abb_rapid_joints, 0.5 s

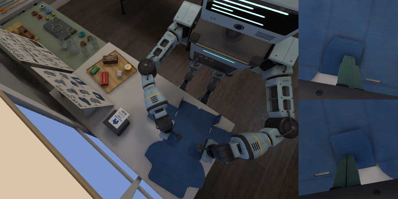R joints 106 15 -86 66 89 -75 -42, 601 -34 22, -2 25 -97, 100 3 -2, 0. L joints 101 32 -78 78 85 -77 -47, 597 155 23, 2 -27 -96, -100 -1 -1, 0. Torso joints 374. Base. Camera 789 -59 915, -34 -21 -92, -50 87 -1
T_ROB_R: MoveAbsJ [106.4,14.7,-85.6,66.0,88.6,-75.2,-42.0], vmax, fine, tool0;
T_ROB_R: g_MoveTo 0.0;
T_ROB_L: MoveAbsJ [101.2,32.4,-77.9,78.2,85.4,-77.3,-46.7], vmax, fine, tool0;
T_ROB_L: g_MoveTo 0.0;
Set_torso [373.5];
Set_base [0.0,0.0,0.0];

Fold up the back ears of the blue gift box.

T_ROB_R: MoveAbsJ [110.0,14.2,-87.1,67.6,86.9,-80.7,-38.8], vmax, fine, tool0;
T_ROB_R: g_MoveTo 40.0;
T_ROB_L: MoveAbsJ [105.2,33.3,-80.1,79.9,84.4,-82.2,-44.4], vmax, fine, tool0;
T_ROB_L: g_MoveTo 40.0;
Set_base [0.0,0.1,0.0];
